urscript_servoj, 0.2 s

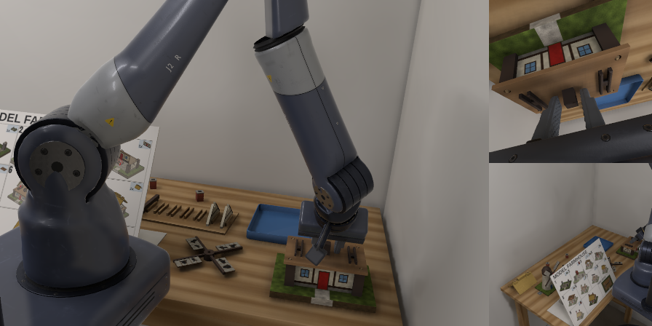R joints 66 46 105 67 40 -133, 350 -326 909, 61 10 -79, -15 99 1, 29. Torso joints 565. Base. Camera -396 -392 1305, 90 29 -32, 32 -94 6
servoj([1.1536, 0.8080, 1.8247, 1.1753, 0.7022, -2.3130])
rq_move(187)
set_torso([0.565])
set_base([0.000, 0.000, 0.0000])

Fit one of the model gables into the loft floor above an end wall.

servoj([1.1317, 0.7352, 1.8442, 1.1212, 0.7068, -2.2247])
set_base([0.000, 0.000, 0.0003])
